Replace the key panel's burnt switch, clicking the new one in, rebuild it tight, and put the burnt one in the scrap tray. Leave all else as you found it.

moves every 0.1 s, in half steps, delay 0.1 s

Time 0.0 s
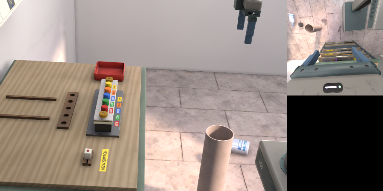C530 R582633582500600500501500400110e607553501

hold
B504500500
B516500500
B531500500
B546500500
B555500500
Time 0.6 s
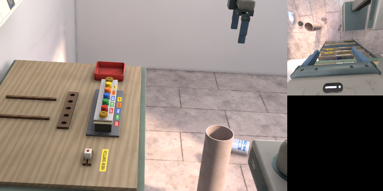C530 R572633582500600500501500400110e597553501

B561500500
B560500500
B556500500
B546500500
B532500500
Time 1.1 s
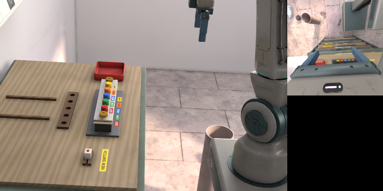C530 R542634582500600500501500400110e568553501

B516500500
hold
hold
hold
hold
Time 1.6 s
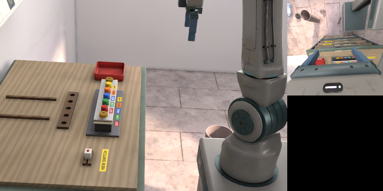C530 R539633582500600500501500400110e564553501

hold
hold
R487506502500520500460
R471514503500546500460
R451524506500578500460
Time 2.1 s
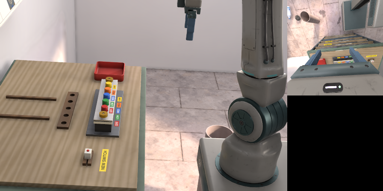C530 R536635582500600500487500401070e562553502

R438530508500600500460
R429534509500614500500
R426534510500618500500
R429534509500620500500
R429534509502620501500
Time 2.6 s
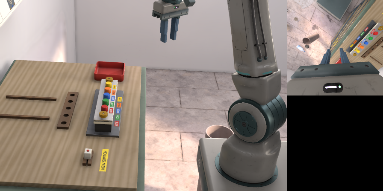C530 R519643584500600500411500455030e551556508

R427536508502620501500
R427534508502618501500
R427534508499618502500
R427534508499620502500
R429534509500620500500
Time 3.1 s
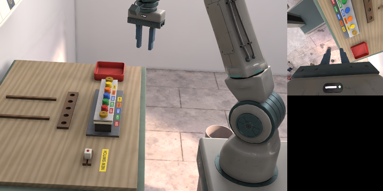C530 R500652587500600500417500555030e534564512

R429534509502620501500
R427534508502620501500
R427536508502620501500
R426538510500618500500
R431540510499614502500
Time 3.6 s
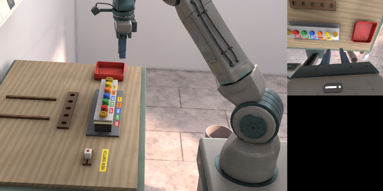C530 R482661589501600500507500600030e515576513

R449550507501588503500
R469558504502556501500
R485546501502526501500
R494524500
R500506500500502500500
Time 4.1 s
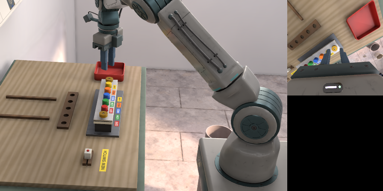C530 R474672590500600500551500586030e506585513

hold
hold
hold
hold
hold
R506512494500498500500
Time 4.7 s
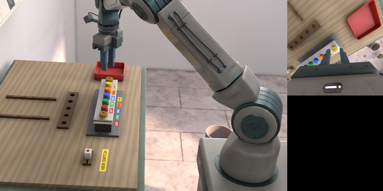C530 R474672590500600500551500586030e506586514

R511524487
R510536489
R505540493
R503540499
R500530500
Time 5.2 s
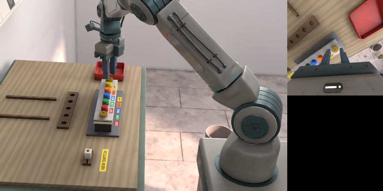C530 R475681588500600500550500586030e505587513

R502518501
R501510498500500500470
hold
R500500500
hold
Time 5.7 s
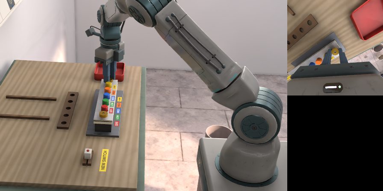C530 R475683588500600500550500586024e504588514

R500500500500492500500
R500500500500452500500
R500500500500408500500
R500500500500384500500
R500500500500378500500
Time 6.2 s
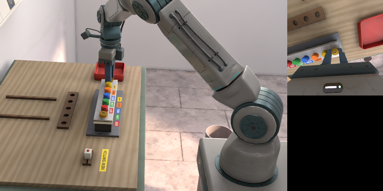C530 R476683588500600500499500600023e508585517

R500500500498378499500
R501500498498378499500
R501500498498378499500
R501500498498378499500
R501500498498378499500
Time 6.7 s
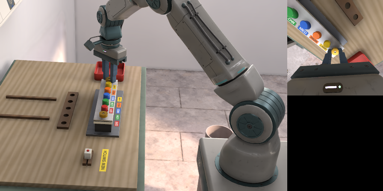C530 R475683588500600500412500547023e516581523

R501500498498378499500
R501500498498378499500
R501500498498378499500
R501500498500378500500
R501500498500378500500
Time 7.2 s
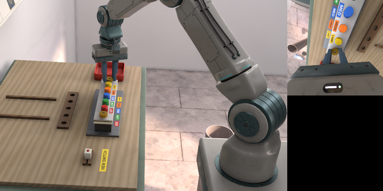C530 R475683588500600500417500444023e523580529

R501500498500378500500
R501500498501378498500
R503500499501380498500
R503500499501380498500
R503500499500378500500
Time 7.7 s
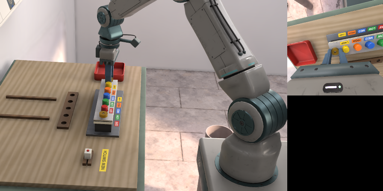C530 R475683588500600500510500400023e530579535

R503500499500378500500
R503500499501378498500
R501500498501378498500
R500500500500378500500
R500498500500378500500
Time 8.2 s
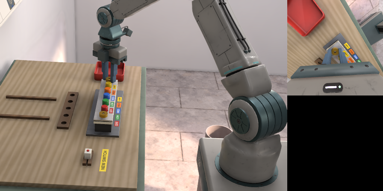C530 R475683588500600500592500462023e536581542

R500498500500378500500
R500498500500378500500
R500498500500378500500
R500498500500386500500
R500498500500426500500
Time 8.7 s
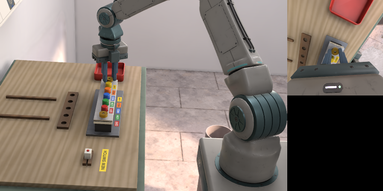C530 R476683588500600500578500562023e543583548

hold
hold
R500498500500500500500
hold
R500498500500508500510
R500500500500546500507
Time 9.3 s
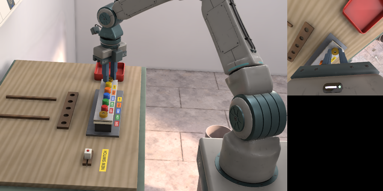C530 R476683588500600500571500571023e544584549

R500500500500590500500
R499496502500614500500
R499492502500618500500
R500488500500618500500
R501490498500618500500
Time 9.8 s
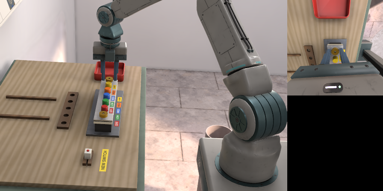C530 R475682588500600500599500487030e538581542

R501490498500618500500
R500492500500618500500
R500496500500618500500
R500498500500618500500
R500498500500618500500
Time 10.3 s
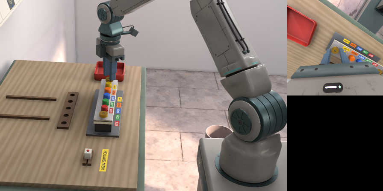C530 R475680588500600500538500407030e532578536

R500500500500618500500
R500500500500618500500
R500500500500618500500e481500483
R500502500500618500500
R502504501500618500500
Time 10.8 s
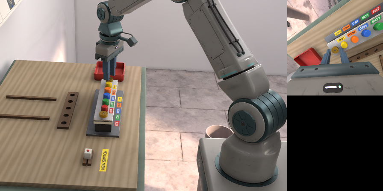C530 R476680588500600500439500421030e526578530

R501506498500618500500
R501506498499618502500
R500508500499618502500
R500510500500618500500
R498510499500618500500
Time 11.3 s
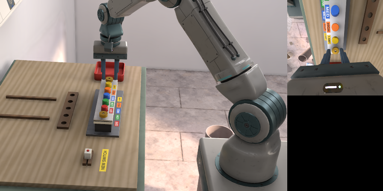C530 R476682588500600500401500513030e519580525

R501508498500618500500
R502504501500618500500
R500502500500604500470
R498500499500526500500
R501500498500438500500
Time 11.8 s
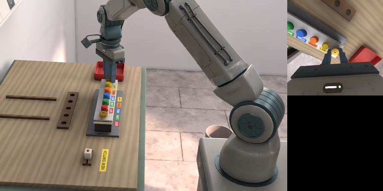C530 R475683588500600500442500581024e513583520

R501498498500388500500
R501498498500380500500
R501498498500378500500
R501498498500378500500
R501498498500378500500
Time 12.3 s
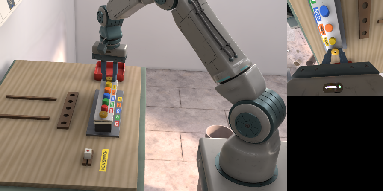C530 R475683588500600500400500493024e519580526

R501500498500378500500
R501500498500378500500
R503500499501378498500
R503498499501378498500
R503498499501378498500
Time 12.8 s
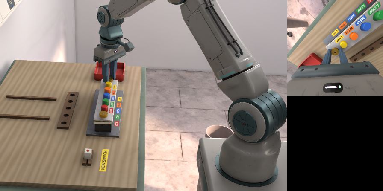C530 R475683588500600500457500410024e526579532

R503498499501378498500
R503498499500378500500
R502498501500378500500
R502498501500378500500
R502498501501380498500
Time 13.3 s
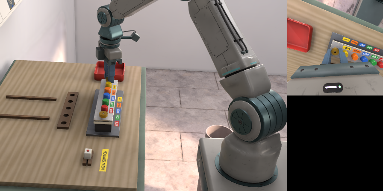C530 R475683588500600500559500419024e533580538

R502498501500380500500
R502498501500380500500
R500498500500380500500
R500498500500380500500
R500496500500380500500
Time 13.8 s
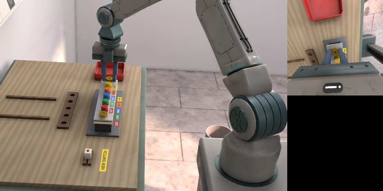C530 R475683588500600500599500512024e539582545

R500496500500380500500
R499496502500388500500
R499496502500428500500
R499496502502470501500
hold
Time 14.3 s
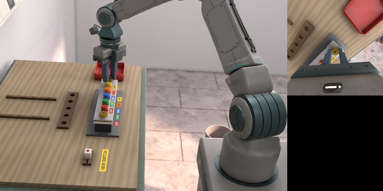C530 R476683588500600500565500576024e544584550

hold
R499498502500548500510e496496494
R500498500500596500506
R500496500500622500500
R501494498500622500500
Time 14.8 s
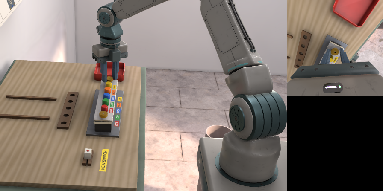C530 R476682588500600500594500534030e541583547

R500492500500620500500
R500490500500620500500
R500490500500620500500
R500492500500620500500
R500494500500620500500
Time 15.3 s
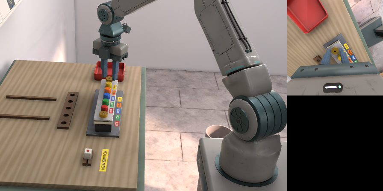C530 R476680588500600500575500434030e535579539

R500498500500620500500
R500500500500618500500
R500500500500618500500
R501500498500620500500
R501500498500620500500
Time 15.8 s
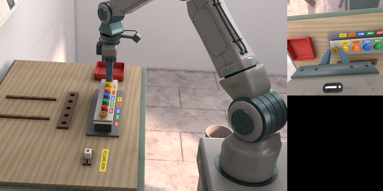C530 R476680588499600500479500402030e529578533

R501502498498620499500
R500502500498620499500
R500506500500620500500
R500506500500618500500
R500508500500618500500
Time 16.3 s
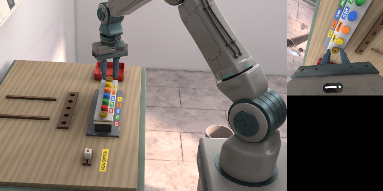C530 R476681588500600500404500470030e522579527

R500508500500620500500
R500508500500620500500
R500506500500620500500
R500504500500620500500
R501502498500604500470
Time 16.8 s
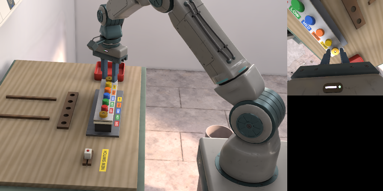C530 R475683588500600500428500569030e514582521

R501500498500526500500
R500500500500438500500
R501500503500390500500
R499500502500380500500
R500500500500380500500
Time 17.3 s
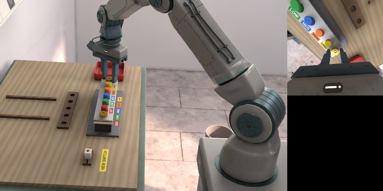C530 R475683588500600500406500534024e517581524

R500500500500380500500e534492529
R500500500500380500500
R500500500500380500500
R500500500500382500500
R500500500500382500500
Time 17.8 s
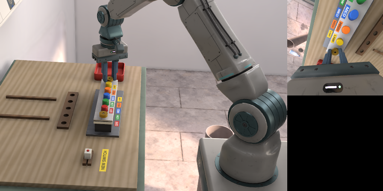C530 R475683588500600500424500435023e524579530

R500500500500380500500
R500500500500380500500
R500500500500380500500
R500500500500380500500
R500500500500380500500
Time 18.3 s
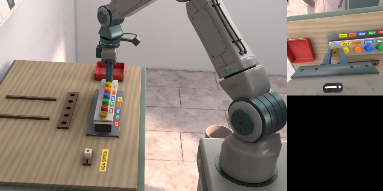C530 R475683588500600500520500402023e531579536

R500500500500380500500
R500498500500380500500
R500498500500380500500
R500498500500382500500
R500498500500382500500
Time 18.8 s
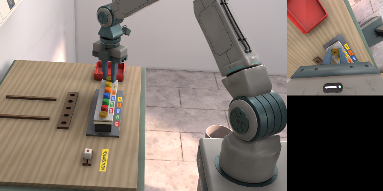C530 R476683588500600500595500469023e537581543

R500498500500380500500
R500498500500380500500
R500498500500380500500
R500498500500388500500
R500498500500428500500
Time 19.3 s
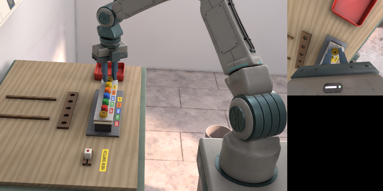C530 R476683588500600500574500567023e544584549

R500498500500470500500
hold
hold
R500498500500548500510
R500498500500596500507
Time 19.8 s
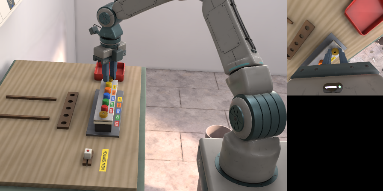C530 R476683588500600500573500569033e544584549

R501496498500618500500
R501496498500620500500
R502492501500620500500
R500492500500620500500e483488477
R500492500500620500500
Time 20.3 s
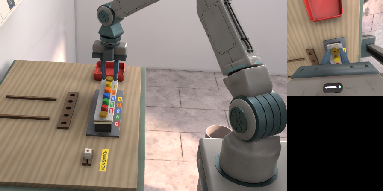C530 R476681588500600500596500470030e538580542

R500492500500620500500
R500494500500618500500
R501498498500618500500
R500500500500620500500
R500500500500620500500
